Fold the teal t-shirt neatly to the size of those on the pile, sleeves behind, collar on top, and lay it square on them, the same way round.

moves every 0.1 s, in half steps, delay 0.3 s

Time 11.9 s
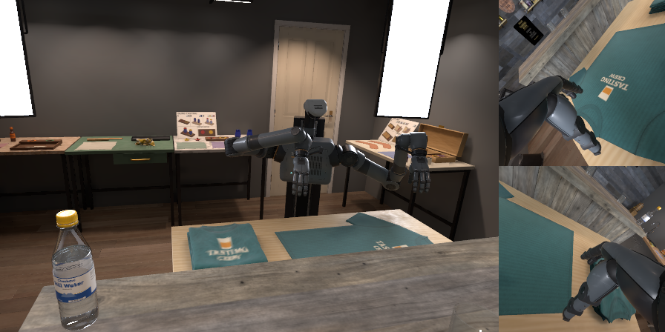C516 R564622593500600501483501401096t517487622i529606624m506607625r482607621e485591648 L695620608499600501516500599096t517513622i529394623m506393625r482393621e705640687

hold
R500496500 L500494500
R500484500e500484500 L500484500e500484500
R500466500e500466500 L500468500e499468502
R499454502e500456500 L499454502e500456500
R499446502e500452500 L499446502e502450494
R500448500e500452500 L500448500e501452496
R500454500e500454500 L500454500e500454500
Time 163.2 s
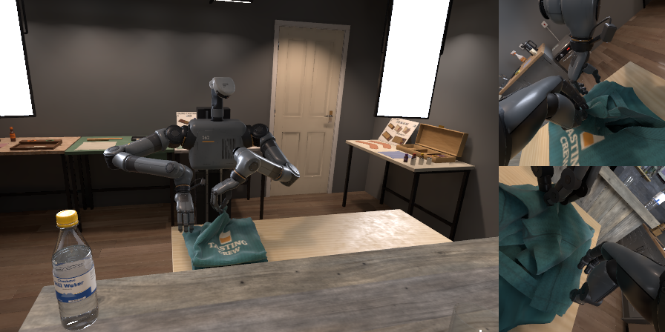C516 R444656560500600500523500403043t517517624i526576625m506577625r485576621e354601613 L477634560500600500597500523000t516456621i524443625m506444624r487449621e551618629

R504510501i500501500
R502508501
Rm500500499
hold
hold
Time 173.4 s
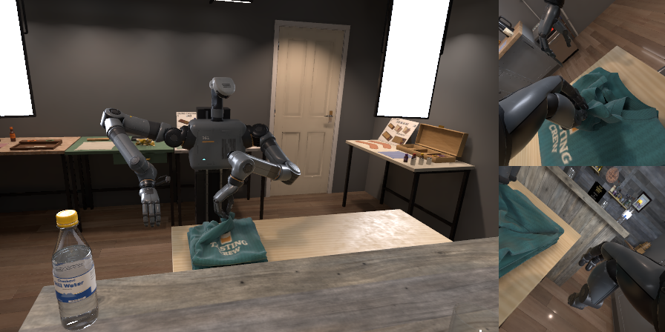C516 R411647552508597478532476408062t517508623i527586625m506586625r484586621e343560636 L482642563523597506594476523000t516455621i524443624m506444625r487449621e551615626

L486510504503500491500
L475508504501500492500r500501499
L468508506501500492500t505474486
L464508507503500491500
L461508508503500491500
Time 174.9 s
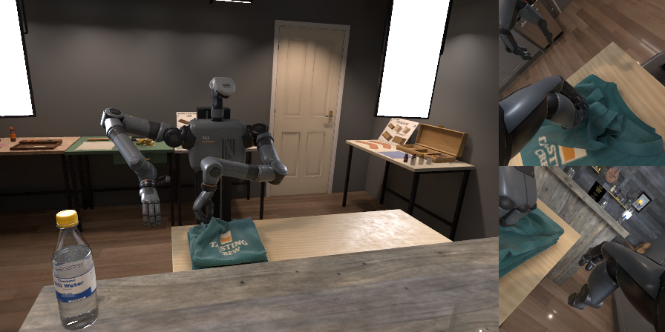C516 R411647552508597478532476408062t517508623i527586625m506586625r484586621e343560636 L463650568544589511587455521000t516455621i524443625m506444625r487450620e533612617

L492502504
hold
hold
hold
hold
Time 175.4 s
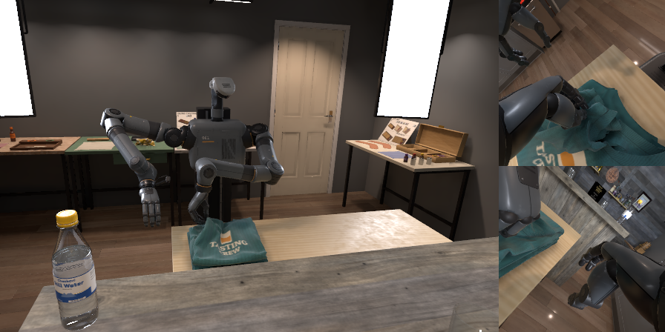C516 R411647552508597478532476408062t517508623i527586625m506586625r484586621e343560636 L459651569545588511586453521000t516455621i524443625m506444625r487450620e531612616

hold
L501500498
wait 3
L497502503
L490502503
L486504504
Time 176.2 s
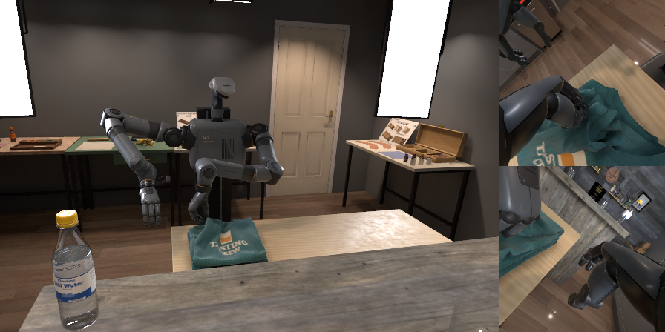C516 R411647552508597478532476408062t517508623i527586625m506586625r484586621e343560636 L460651568545588511586453521000t516455621i524443625m506444625r487450620e531612616

L484504505e493494496
L480504508e494486492
L478504507e492486491
L478506507e489492494
L481506506
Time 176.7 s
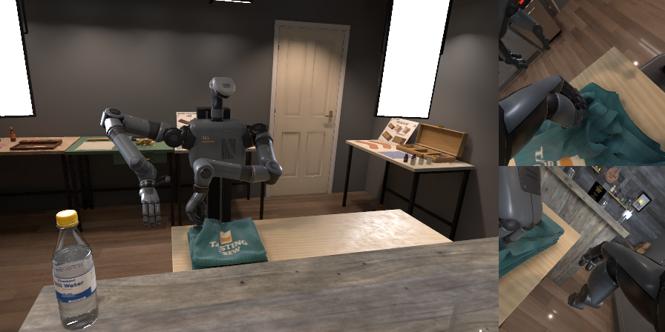C516 R411647552508597478532476408062t517508623i527586625m506586625r484586621e343560636 L455652570546588511586453521000t516455621i524443625m506444625r487450620e529611615

L482504504
L484504505
L483506507
L484506505
L486504504
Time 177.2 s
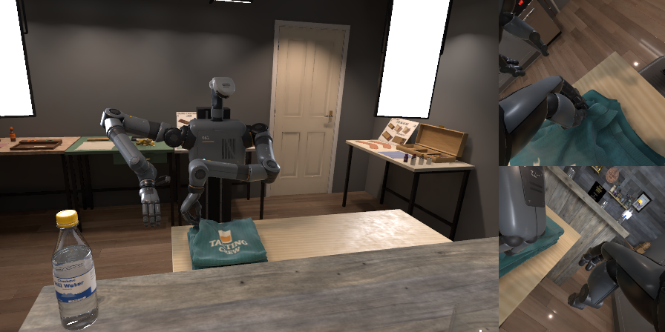C516 R411647552508597478532476408062t517508623i527586625m506586625r484586621e343560636 L450654571545588511586453521000t516455621i524443625m506444625r487450620e526610614

L488502504
L490502503
L493502502
hold
hold
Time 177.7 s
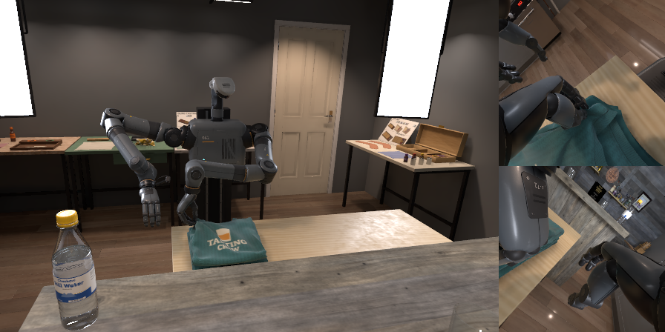C516 R411647552508597478532476408062t517508623i527586625m506586625r484586621e343560636 L447655572545588511586453521000t516455621i524443625m506444625r487450620e523610614

hold
hold
L501502498t505475487m500511494
L501504498t503485493i499514494m500507496r500497501
L501504498t502502500i500503498m500500498r499492501
L499504497t501509502i500499500m500498499r499492500
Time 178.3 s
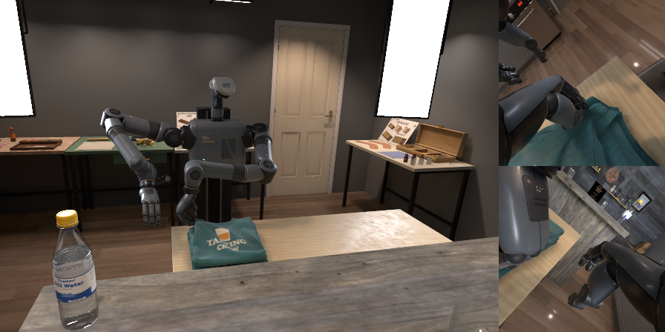C516 R411647552508597478532476408062t517508623i527586625m506586625r484586621e343560636 L447655572545588511586453521000t516455621i524443625m506444625r487450620e523610614

Lt501515503i501495500m500494500r499492499
Lt501515502i501493500m500493500r499493500
L500500500t500508501i500495500m500496500
Lt500502500i500499500m500499500
Lt500498500
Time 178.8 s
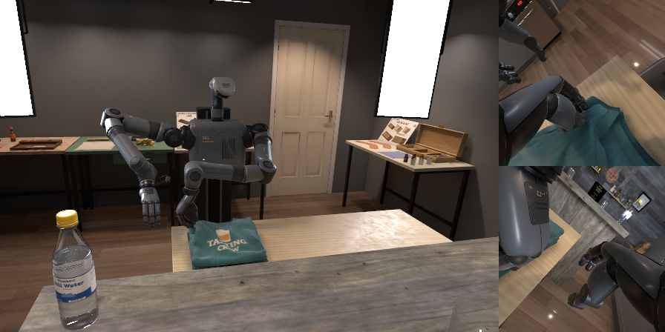C516 R411647552508597478532476408062t517508623i527586625m506586625r484586621e343560636 L446656571545588511586453521015t517470624i525438624m506437624r486439621e522610614

Lt500501500i500498500m500498500r500497500
hold
L500498500499500502500i500497500m500497500
Lt500503500i500497500m500497500r500497500
L500498500499500502500m500497500
L498498499499500502500t500505500i500495500m500496500r500495500
L498496499499500502500t500503500i500498500m500498500r500498500
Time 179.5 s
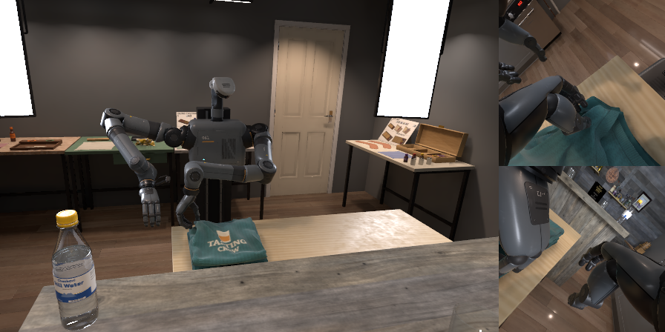C516 R411647552508597478532476408062t517508623i527586625m506586625r484586621e343560636 L446656571545589511586454521020t517471624i525435624m506435624r486435621e523611614

L498496499499500502500t500505500i500495500m500495500r500495500
L498496499499500504500t500502500i500498500m500498500r500498500
L498492499497500508500t500505500i500495500m500495500r500495500
L498488499497500509500t500502500i500498500m500498500r500498500
L498482499498500512500t500504500i500496500m500496500r500496500
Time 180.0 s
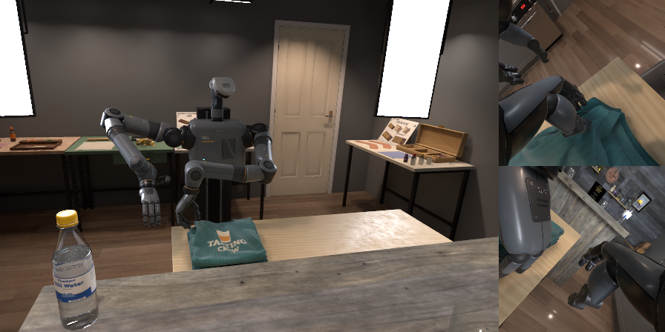C516 R411647552508597478532476408062t517508623i527586625m506586625r484586621e343560636 L446655571543590510587456521032t517477624i526429624m506429624r485429621e523611614

L497476497498500512500i500498500m500498500r500498500
L495474496498500512500t500504500i500497500m500497500r500497500
L494474498498500512500
L498482499
L500494500
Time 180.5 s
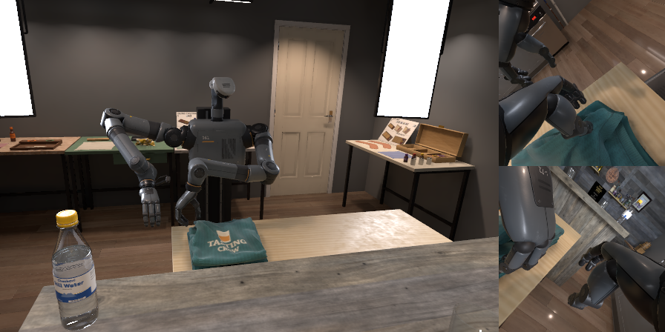C516 R411647552508597478532476408062t517508623i527586625m506586625r484586621e343560636 L445651570534594508591465522039t517481624i526425624m506425625r485425621e526612615

hold
hold
R500494500t500499500i500501500m500501500r500501500 L504492499499498502500t500501500i500498500m500498500r500499500
R499488502t500498500i500502500m500502500r500502500 L509482499498496506500t500502500r500498500
R499482502504500501500t500497500i500503500r500503500 L517472499497492508500t500503500i500497500m500497500r500497500
